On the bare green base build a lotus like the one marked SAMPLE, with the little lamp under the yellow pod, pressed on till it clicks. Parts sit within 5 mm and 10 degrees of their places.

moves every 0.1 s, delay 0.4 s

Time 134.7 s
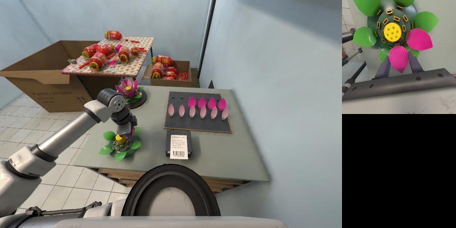C550 R452625321502600502478498598047e411572239 E500550

R500504500
R500505500
R500506500
R499505500
hold
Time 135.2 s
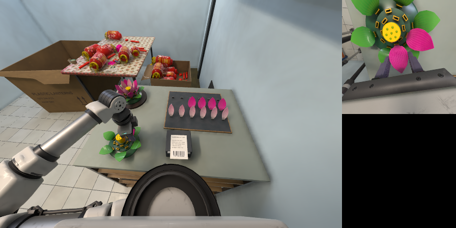C550 R453626321503600502478498598047e411573239 E500550

hold
hold
R500500500500500500510
R500500500500500500505
hold
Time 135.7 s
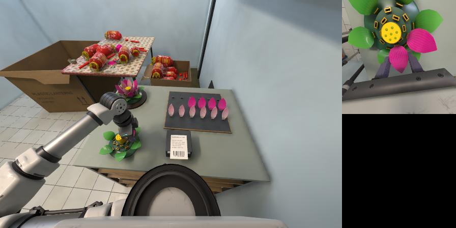C550 R453629321503600502478498598047e411574239 E500550

hold
hold
hold
hold
hold
hold
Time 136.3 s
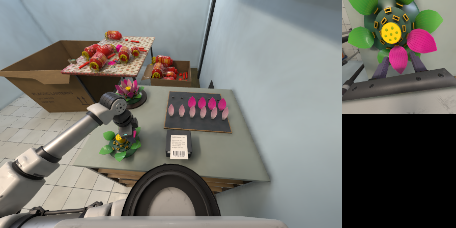C550 R453629321503600502478499598057e411574239 E500550

hold
R500493500
R500484500
R500472500
R503467502500499500500
R511474509499495500500
R522487517499490500500
R535496527499484500500
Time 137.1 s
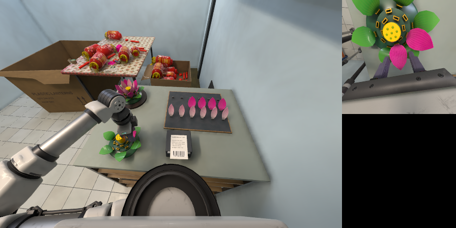C550 R453624321503600502478498598052e411573239 E500550

R545499534499479500500
R552500539499477500500
R554500542499476500500
R555500542499475500500
R555500542500475500500
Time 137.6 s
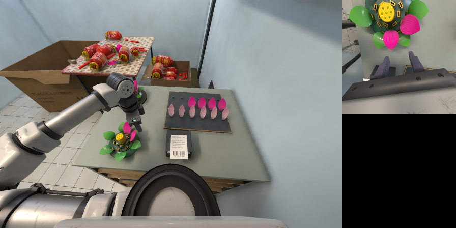C550 R463615330502600502462499592052e411564251 E500550

R555500542500475500500e533493563
R554500542500475500500e539494560
R554500542500475500500
R554500542500475500500
R554500542500475500500
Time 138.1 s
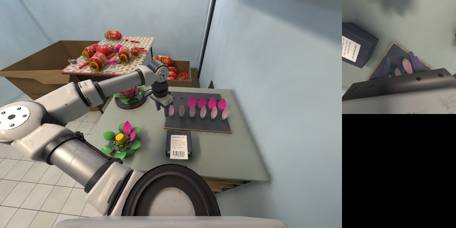C550 R491615351501600501426500568052e421555287 E500550

R552501542500476500500
R546508536500479500500
R536515529501483500500
R522517519501489500500
R511514511501494500500
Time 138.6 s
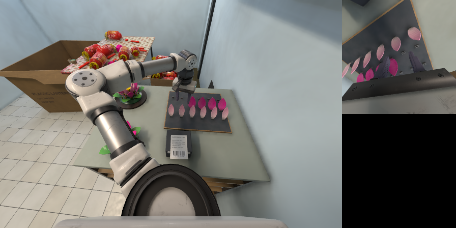C550 R518615373500600500404500530052e444552316 E500550

hold
R500503501
hold
hold
R500500500
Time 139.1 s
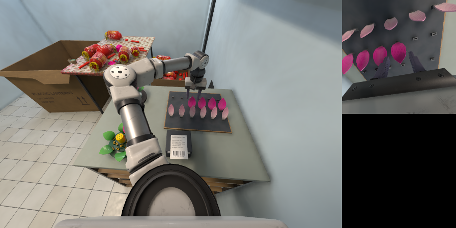C550 R532622384499600500400499508052e461555328 E500550

R500501500
R500505500
R500511501499500501500
R500519501
R500523501
R500519500
R500511500
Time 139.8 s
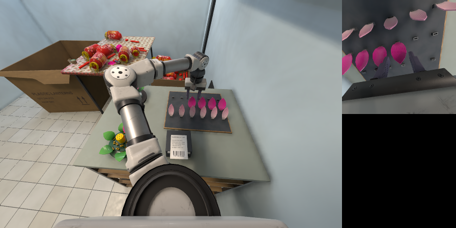C550 R532622384499600501400499508052e461556328 E500550

hold
hold
hold
R500500500500500500494
hold
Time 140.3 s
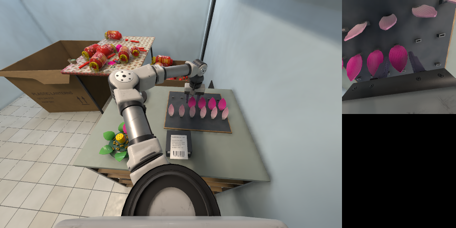C550 R532631384498600500400498508052e462560329 E500550

hold
hold
R500500500500500500494
hold
R500500500500500500494
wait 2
